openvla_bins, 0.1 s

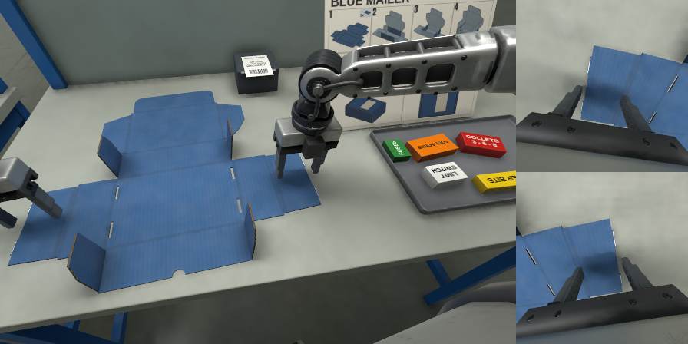R 84 -6 537, -5 65 76, 97 -13 18, 70. L -414 80 465, 5 64 77, 97 -20 10, 70. Base. Head -18 50. Camera 436, 0 -64 -77

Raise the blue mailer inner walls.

128 130 130 128 128 128 161 128 130 130 128 128 128 162 128 128 128 128 128
